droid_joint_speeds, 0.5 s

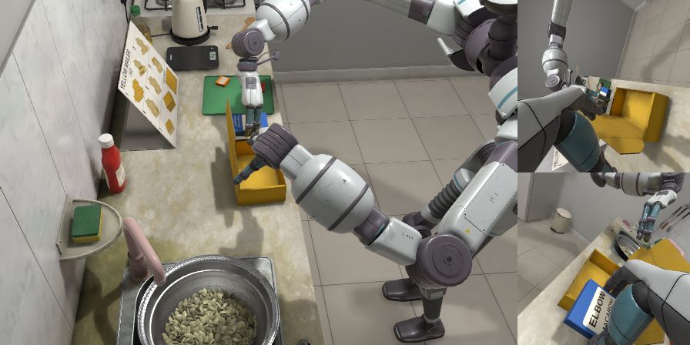R joints 114 47 -108 89 125 -51 -65, 741 -164 1028, 10 0 -99, -1 100 0, 86, tips 22 5 153, 30 111 155, 6 111 154. L joints 79 43 -47 94 100 -71 -85, 770 130 1133, 51 -25 -82, 40 92 -3, 119, tips 21 14 152, 30 -130 154, 5 -130 154. Torso joints 515. Base. Camera 842 1146 2112, -7 -70 -71, -100 9 1

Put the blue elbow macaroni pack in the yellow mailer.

[-0.08, -0.27, -0.01, -0.01, -0.08, 0.14, 0.13, 0.40, 0.000, 0.000, 0.000, 0.000, 0.000, 0.000, 0.000, 0.000, 0.000, 0.00, 0.00, 0.00, 0.00, -0.01, 0.00, 0.01, 0.00, 0.000, 0.000, 0.000, 0.000, 0.000, 0.000, 0.000, 0.000, 0.000, 0.001, 0.000, 0.000, 0.000]
